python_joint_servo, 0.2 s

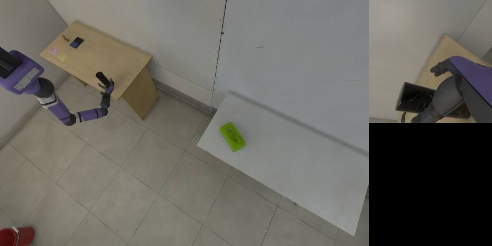R joints 118 -23 92 -62 3 90, 146 -337 175, 93 -35 10, -30 -90 -32, 93, tips 15 -10 122, 24 103 119, 6 105 123, -9 31 78, -19 32 70. Torso joints 366. Base. Camera -1037 -20 1440, 25 -25 -94, -85 -52 -8
arm.servo_j([2.062, -0.401, 1.614, -1.088, 0.058, 1.576])
arm.gripper.move(0.093)
arm.move_thumb(0.015, -0.010, 0.122)
arm.move_index(0.024, 0.103, 0.119)
arm.move_middle(0.006, 0.105, 0.123)
arm.move_ring(-0.009, 0.031, 0.078)
arm.move_little(-0.019, 0.032, 0.070)
torso.move(0.366)
base.move(0.000, 0.000, 0.000)

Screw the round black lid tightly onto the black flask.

arm.servo_j([1.996, -0.401, 1.616, -1.026, 0.077, 1.589])
arm.gripper.move(0.088)
arm.move_thumb(0.016, 0.002, 0.124)
arm.move_index(0.024, 0.098, 0.121)
arm.move_middle(0.006, 0.099, 0.124)
arm.move_ring(-0.009, 0.031, 0.076)
arm.move_little(-0.018, 0.032, 0.070)
